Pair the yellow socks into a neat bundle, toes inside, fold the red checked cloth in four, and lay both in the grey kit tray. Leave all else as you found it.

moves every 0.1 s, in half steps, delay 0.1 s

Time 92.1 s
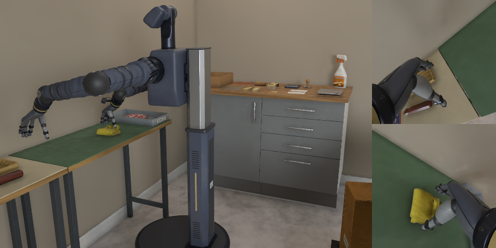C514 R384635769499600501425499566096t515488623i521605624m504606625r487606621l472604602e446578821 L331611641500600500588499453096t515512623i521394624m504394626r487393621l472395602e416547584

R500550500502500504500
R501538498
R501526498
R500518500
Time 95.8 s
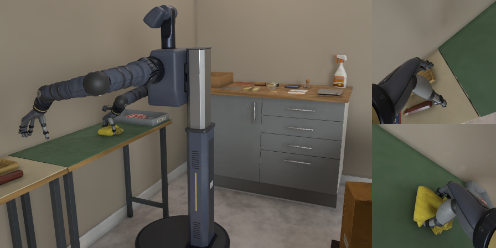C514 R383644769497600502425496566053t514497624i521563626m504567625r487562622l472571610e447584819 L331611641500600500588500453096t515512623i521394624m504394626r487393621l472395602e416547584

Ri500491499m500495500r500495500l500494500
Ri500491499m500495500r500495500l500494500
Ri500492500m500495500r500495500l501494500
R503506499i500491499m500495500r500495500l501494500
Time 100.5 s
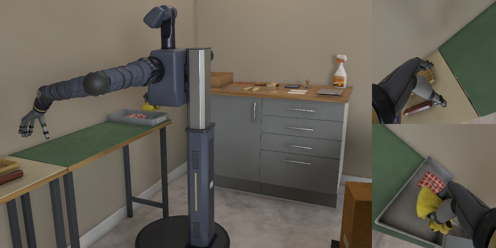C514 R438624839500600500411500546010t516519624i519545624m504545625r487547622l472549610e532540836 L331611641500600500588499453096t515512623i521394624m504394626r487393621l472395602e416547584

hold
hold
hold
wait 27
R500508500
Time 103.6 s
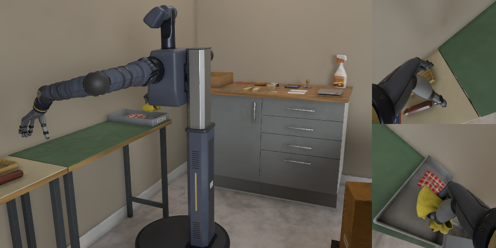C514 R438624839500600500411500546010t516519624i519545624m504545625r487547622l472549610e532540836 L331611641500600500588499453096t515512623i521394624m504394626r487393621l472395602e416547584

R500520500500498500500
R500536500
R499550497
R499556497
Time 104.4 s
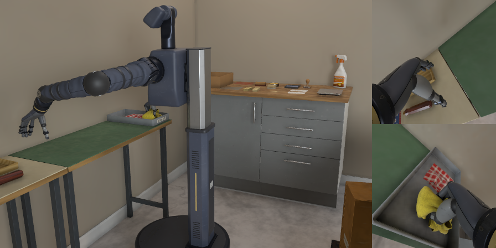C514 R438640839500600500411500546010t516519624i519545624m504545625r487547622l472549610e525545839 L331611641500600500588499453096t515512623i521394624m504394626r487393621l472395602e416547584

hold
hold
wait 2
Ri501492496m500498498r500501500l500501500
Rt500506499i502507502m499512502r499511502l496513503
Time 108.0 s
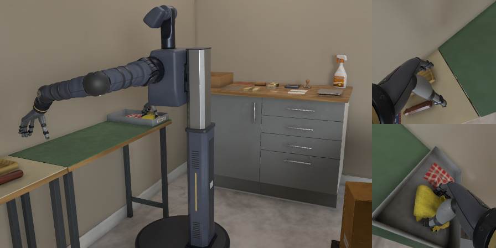C514 R438639839500600500411500546085t515496624i521597625m504597625r488598622l473595607e526545839 L331611641500600500588499453096t515512623i521394624m504394626r487393621l472395602e416547584

R497458501i500508499l500507496
R496446502r500505500l499506497
R496440507e528488489
R499440521l499504498
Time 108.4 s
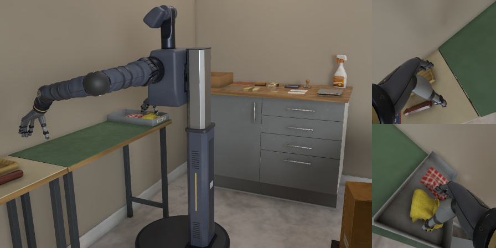C514 R437631839500600500411499546096t515488623i521606624m504606625r488606622l473601604e529542838 L331611641500600500588499453096t515512623i521394624m504394626r487393621l472395602e416547584

R501444536498496499500
R508450559498492499500
R510452579500492500500
R511454592500490500500
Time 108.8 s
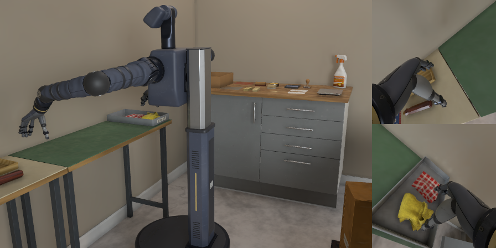C514 R438619847500600500410500543096t515488623i521606624m504606625r488607622l472604602e534539835 L331611641500600500588499453096t515512623i521394624m504394626r487393621l472395602e416546584

R512456597500488500500
R513456600500490500500
R512458595500490500500
R510462582500490500500
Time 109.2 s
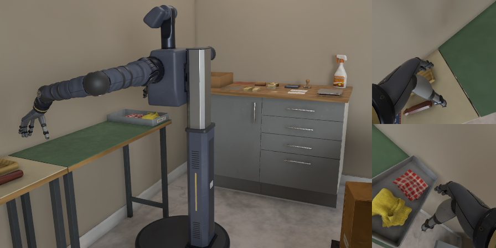C514 R441608868500600500407500537096t515488623i521606624m504606625r488607622l472604602e535537834 L331611641500600500588499453096t515512623i521394624m504394626r487393621l472395602e416546584

R508468566500492500500
R506480544501494498500
R502490523
R501496510
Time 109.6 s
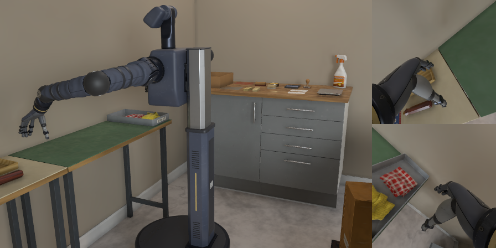C514 R443602883501600499405501531096t515488623i521606624m504606625r488607622l472604602e532539836 L331611642500600500588499453096t515512623i521394624m504394626r487393621l472395602e416546584

R501498503502500501500
hold
hold
hold
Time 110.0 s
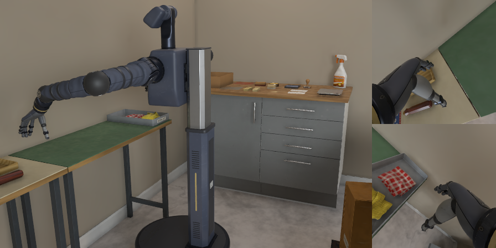C514 R443601884500600500405500530096t515488623i521606624m504606625r488607622l472604602e532540836 L331611641500600500588499453096t515512623i521394624m504394626r487393621l472395602e416546584

hold
hold
hold
hold
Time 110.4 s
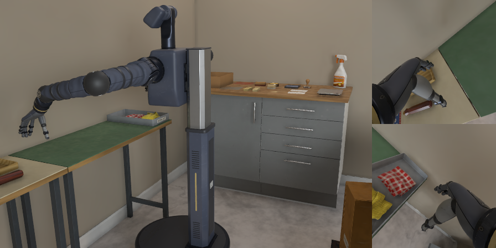C514 R443601884500600500405500530096t515488623i521606624m504606625r488607622l472604602e532540836 L331611641500600500588499453096t515512623i521394624m504394626r487393621l472395602e416546584

hold
hold
hold
hold
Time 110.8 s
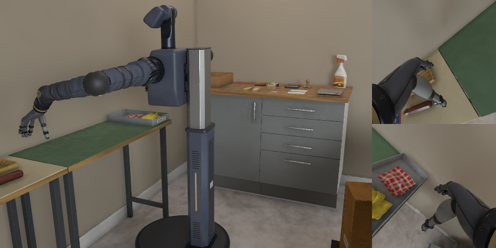C514 R443601884500600500405500530096t515488623i521606624m504606625r488607622l472604602e532540836 L331611641500600500588499453096t515512623i521394624m504394626r487393621l472395602e416546584

done
